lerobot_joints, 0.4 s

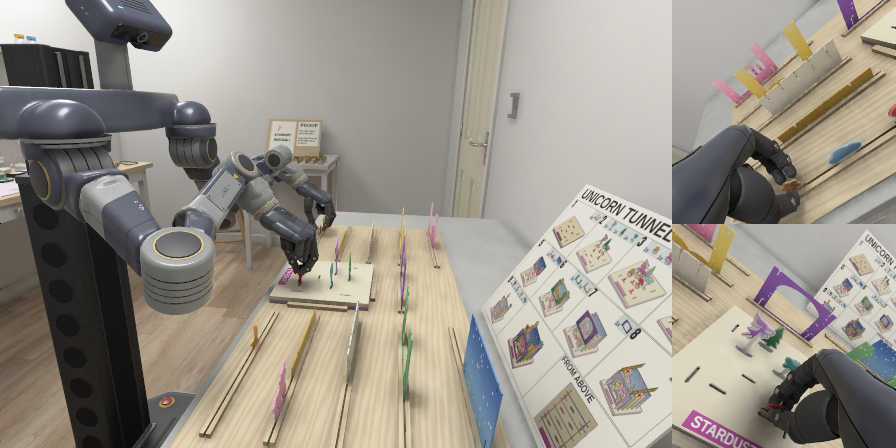R joints 25 72 -83 120 36 -103 84, 428 -43 861, 6 2 -100, 100 -3 5, 0, tips 15 40 124, 24 52 126, 7 53 125, -10 42 56, -22 41 51. L joints 91 41 -70 126 44 -88 8, 406 322 840, 6 0 -100, -100 1 -6, 13, tips 15 -33 125, 24 -61 126, 6 -61 125, -10 -40 66, -22 -39 60. Torso joints 455. Base. Camera 605 -808 1197, -13 95 -29, 99 14 1
{"right_j1.pos": 24.8, "right_j2.pos": 72.0, "right_j3.pos": -82.6, "right_j4.pos": 119.5, "right_j5.pos": 36.0, "right_j6.pos": -102.8, "right_j7.pos": 83.6, "right_grip.pos": 0, "right_thumb_x.pos": 14.7, "right_thumb_y.pos": 40.1, "right_thumb_z.pos": 124.4, "right_index_x.pos": 24.0, "right_index_y.pos": 52.2, "right_index_z.pos": 125.7, "right_middle_x.pos": 6.8, "right_middle_y.pos": 52.6, "right_middle_z.pos": 125.1, "right_ring_x.pos": -9.8, "right_ring_y.pos": 42.3, "right_ring_z.pos": 55.7, "right_little_x.pos": -22.0, "right_little_y.pos": 41.4, "right_little_z.pos": 50.6, "left_j1.pos": 90.6, "left_j2.pos": 40.5, "left_j3.pos": -69.8, "left_j4.pos": 125.7, "left_j5.pos": 44.2, "left_j6.pos": -88.5, "left_j7.pos": 8.4, "left_grip.pos": 14, "left_thumb_x.pos": 14.7, "left_thumb_y.pos": -32.7, "left_thumb_z.pos": 124.7, "left_index_x.pos": 23.5, "left_index_y.pos": -60.7, "left_index_z.pos": 125.6, "left_middle_x.pos": 6.4, "left_middle_y.pos": -60.7, "left_middle_z.pos": 125.1, "left_ring_x.pos": -9.7, "left_ring_y.pos": -40.0, "left_ring_z.pos": 65.8, "left_little_x.pos": -21.7, "left_little_y.pos": -39.1, "left_little_z.pos": 59.6, "t1.pos": 454.5, "forward.pos": 0.0, "left.pos": 0.0, "turn_left.pos": 0.0}

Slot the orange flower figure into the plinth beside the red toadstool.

{"right_j1.pos": 24.9, "right_j2.pos": 71.7, "right_j3.pos": -83.0, "right_j4.pos": 119.6, "right_j5.pos": 35.6, "right_j6.pos": -102.5, "right_j7.pos": 83.7, "right_grip.pos": 0, "right_thumb_x.pos": 16.6, "right_thumb_y.pos": 53.3, "right_thumb_z.pos": 119.1, "right_index_x.pos": 22.3, "right_index_y.pos": 45.9, "right_index_z.pos": 122.5, "right_middle_x.pos": 6.1, "right_middle_y.pos": 45.9, "right_middle_z.pos": 122.0, "right_ring_x.pos": -9.9, "right_ring_y.pos": 42.5, "right_ring_z.pos": 55.6, "right_little_x.pos": -21.7, "right_little_y.pos": 41.4, "right_little_z.pos": 50.5, "left_j1.pos": 90.9, "left_j2.pos": 40.2, "left_j3.pos": -70.2, "left_j4.pos": 125.7, "left_j5.pos": 43.8, "left_j6.pos": -88.3, "left_j7.pos": 8.2, "left_grip.pos": 4, "left_thumb_x.pos": 14.7, "left_thumb_y.pos": -38.2, "left_thumb_z.pos": 124.7, "left_index_x.pos": 23.5, "left_index_y.pos": -55.2, "left_index_z.pos": 125.6, "left_middle_x.pos": 6.4, "left_middle_y.pos": -56.2, "left_middle_z.pos": 125.1, "left_ring_x.pos": -9.7, "left_ring_y.pos": -40.1, "left_ring_z.pos": 65.2, "left_little_x.pos": -21.3, "left_little_y.pos": -39.1, "left_little_z.pos": 58.9, "t1.pos": 454.5, "forward.pos": 0.0, "left.pos": 0.0, "turn_left.pos": 0.0}
